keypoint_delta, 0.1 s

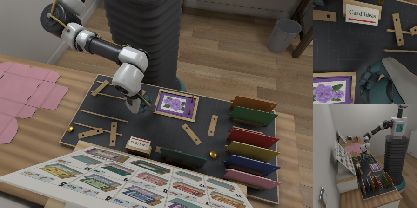R -43 646 417, 52 66 54, -57 74 -35, 0, tips 16 45 121, 23 55 123, 6 54 123, -10 40 65, -21 39 58. Base. Camera 725, -2 85 53, 100 3 0

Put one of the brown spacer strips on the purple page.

R514491488470519506471516500t500505498i499497499m499497499r500500499l501500498 B500500500
